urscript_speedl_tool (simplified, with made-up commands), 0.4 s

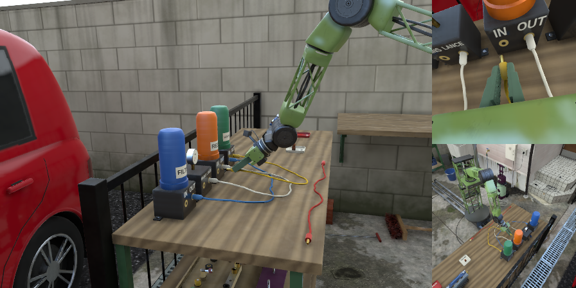R 53 436 1317, -75 63 22, 28 1 96, 14. Base. Camera 492, -1 24 97, 100 3 0

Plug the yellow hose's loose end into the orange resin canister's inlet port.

speedl(in_tool([0.016, 0.013, 0.052, -0.03, -0.03, 0.03]), a=5)
rq_move(255)
set_base([0.000, 0.000, 0.000])
